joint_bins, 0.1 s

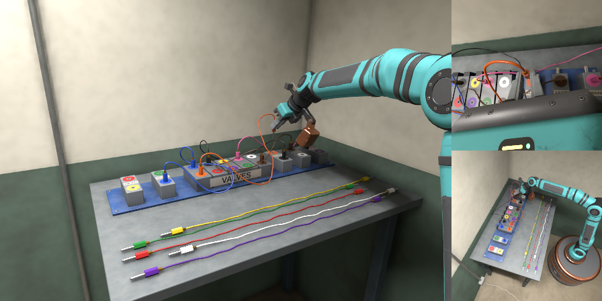R joints 19 12 89 28 42 139, 887 -215 169, 68 10 -72, 12 -99 -2, 14. Base. Camera 8 513 452, 82 -47 -32, -50 -87 0

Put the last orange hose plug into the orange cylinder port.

128 129 132 131 124 125 0 128 128 128
